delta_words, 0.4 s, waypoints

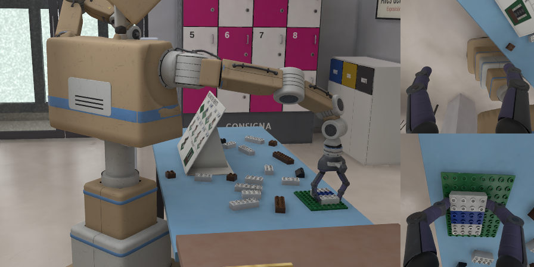R 437 603 1544, 0 100 0, -98 0 -18, 56, tips 0 -35 145, 0 37 146. L -273 333 1958, 0 100 0, 80 0 -59, 126, tips 0 75 146, 0 -74 147. Base. Camera 629, 0 24 97, 100 -1 0

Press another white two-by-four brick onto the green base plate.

R up 3 near 1 tipaway 0 open 4t500496500i500503500 L away 1 tipaway 0 B500500500
